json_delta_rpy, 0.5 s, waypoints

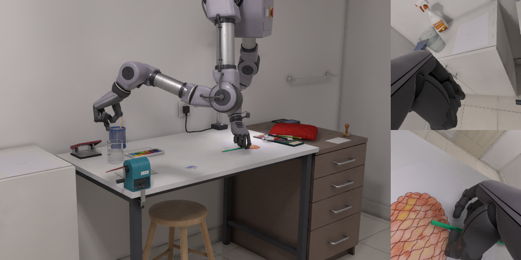R 87 -527 0, 0 0 -100, -57 82 0, 10, tips 16 29 109, 22 64 110, 5 43 75, -11 40 67, -27 38 60. L 407 322 265, 0 0 -100, -100 0 0, 0, tips 21 -44 80, 20 -47 125, 5 -44 74, -11 -40 67, -27 -38 59. Base. Camera -359 1922 660, 26 -94 -22, -96 -27 1

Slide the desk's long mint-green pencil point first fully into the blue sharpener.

{"right": {"position": {"x": 0.1, "y": 0.7, "z": -2.0}, "thumb": {"thumb_x": -0.1, "thumb_y": 0.0, "thumb_z": 0.0}, "index": {"index_x": -0.1, "index_y": 0.5, "index_z": 0.1}, "middle": {"middle_x": 0.0, "middle_y": 0.0, "middle_z": 0.2}, "ring": {"ring_x": 0.0, "ring_y": 0.0, "ring_z": 0.2}, "little": {"little_x": 0.0, "little_y": 0.3, "little_z": -0.1}}, "left": {"position": {"x": 0.0, "y": -0.1, "z": -0.1}, "thumb": {"thumb_x": -0.1, "thumb_y": -0.1, "thumb_z": -0.1}, "index": {"index_x": 0.1, "index_y": 0.1, "index_z": 0.0}, "middle": {"middle_x": 0.0, "middle_y": 0.1, "middle_z": 0.6}, "ring": {"ring_x": 0.1, "ring_y": 0.0, "ring_z": -0.1}, "little": {"little_x": 0.3, "little_y": -0.1, "little_z": -0.1}}, "base": {"forward": 0.0, "left": 0.1, "turn_left": 0.0}}
